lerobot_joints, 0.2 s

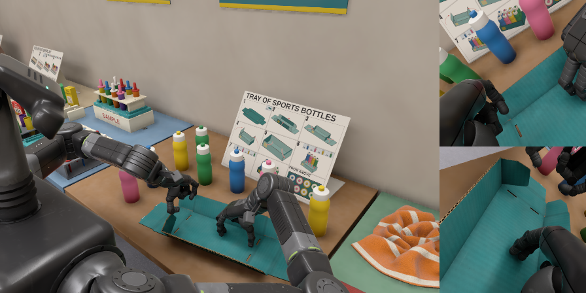R joints 66 34 -63 89 94 -74 -50, 478 -81 16, 0 1 -100, -10 100 1, 77, tips 17 0 124, 22 92 125, 6 92 124, -10 41 65, -22 39 59. L joints 86 36 -85 126 47 -91 92, 436 71 82, 0 -8 -100, -100 -5 0, 31, tips 17 -15 107, 16 -79 107, 6 -44 74, -10 -40 66, -21 -39 60. Torso joints 242. Base. Camera -103 -510 699, 68 56 -48, 61 -79 -4
{"right_j1.pos": 66.1, "right_j2.pos": 34.2, "right_j3.pos": -62.5, "right_j4.pos": 89.1, "right_j5.pos": 94.0, "right_j6.pos": -73.9, "right_j7.pos": -50.1, "right_grip.pos": 80, "right_thumb_x.pos": 17.0, "right_thumb_y.pos": -0.1, "right_thumb_z.pos": 124.0, "right_index_x.pos": 22.2, "right_index_y.pos": 91.8, "right_index_z.pos": 125.4, "right_middle_x.pos": 5.7, "right_middle_y.pos": 92.2, "right_middle_z.pos": 124.4, "right_ring_x.pos": -9.6, "right_ring_y.pos": 40.8, "right_ring_z.pos": 64.8, "right_little_x.pos": -21.6, "right_little_y.pos": 38.8, "right_little_z.pos": 58.7, "left_j1.pos": 86.3, "left_j2.pos": 36.0, "left_j3.pos": -85.5, "left_j4.pos": 126.1, "left_j5.pos": 47.0, "left_j6.pos": -90.5, "left_j7.pos": 92.4, "left_grip.pos": 32, "left_thumb_x.pos": 16.5, "left_thumb_y.pos": -15.3, "left_thumb_z.pos": 107.1, "left_index_x.pos": 16.1, "left_index_y.pos": -78.5, "left_index_z.pos": 107.1, "left_middle_x.pos": 6.3, "left_middle_y.pos": -43.6, "left_middle_z.pos": 74.3, "left_ring_x.pos": -9.8, "left_ring_y.pos": -40.0, "left_ring_z.pos": 66.3, "left_little_x.pos": -21.2, "left_little_y.pos": -38.9, "left_little_z.pos": 59.6, "t1.pos": 241.7, "forward.pos": 0.0, "left.pos": 0.0, "turn_left.pos": 0.0}

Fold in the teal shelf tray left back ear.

{"right_j1.pos": 64.8, "right_j2.pos": 34.1, "right_j3.pos": -63.1, "right_j4.pos": 88.3, "right_j5.pos": 93.9, "right_j6.pos": -73.4, "right_j7.pos": -51.9, "right_grip.pos": 79, "right_thumb_x.pos": 15.2, "right_thumb_y.pos": 2.0, "right_thumb_z.pos": 124.4, "right_index_x.pos": 23.5, "right_index_y.pos": 91.4, "right_index_z.pos": 125.6, "right_middle_x.pos": 6.3, "right_middle_y.pos": 91.7, "right_middle_z.pos": 125.3, "right_ring_x.pos": -9.6, "right_ring_y.pos": 40.8, "right_ring_z.pos": 64.1, "right_little_x.pos": -21.4, "right_little_y.pos": 38.8, "right_little_z.pos": 58.7, "left_j1.pos": 84.6, "left_j2.pos": 45.7, "left_j3.pos": -82.7, "left_j4.pos": 121.0, "left_j5.pos": 51.8, "left_j6.pos": -76.3, "left_j7.pos": 78.7, "left_grip.pos": 32, "left_thumb_x.pos": 16.0, "left_thumb_y.pos": -15.7, "left_thumb_z.pos": 106.8, "left_index_x.pos": 16.1, "left_index_y.pos": -78.6, "left_index_z.pos": 107.0, "left_middle_x.pos": 6.6, "left_middle_y.pos": -43.6, "left_middle_z.pos": 74.5, "left_ring_x.pos": -9.9, "left_ring_y.pos": -40.1, "left_ring_z.pos": 65.4, "left_little_x.pos": -21.5, "left_little_y.pos": -38.8, "left_little_z.pos": 59.0, "t1.pos": 240.9, "forward.pos": 0.0, "left.pos": -0.1, "turn_left.pos": 0.0}
